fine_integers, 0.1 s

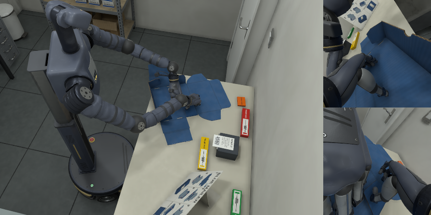R 660 9 17, 12 8 -99, 81 57 15, 28, tips 16 17 107, 16 77 107, 6 44 74, -10 40 66, -21 39 60. L 543 59 15, 2 -2 -100, 1 100 -2, 90, tips 16 10 123, 21 -98 126, 5 -92 124, -12 -100 122, -27 -98 106. Base. Camera 303 -999 1437, 9 58 -81, 99 -15 1
66022,911,1732,14184,27192,1999,2835,1586,1681,10661,1609,7662,10732,606,4370,7442,-978,4005,6590,-2140,3895,5968,54266,5864,1495,142,31229,-345,9016,1628,1007,12308,2097,-9839,12577,500,-9179,12388,-1222,-9961,12192,-2731,-9788,10567,0,0,0

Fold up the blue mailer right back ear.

66719,-742,4583,14166,27138,2130,2850,1605,1683,10658,1509,7694,10769,607,4366,7445,-979,4005,6594,-2111,3878,5940,54165,6034,-122,176,31354,-186,8823,1480,433,12433,2092,-9872,12490,418,-9844,12529,-1214,-10013,12175,-2790,-9907,10499,2,0,2
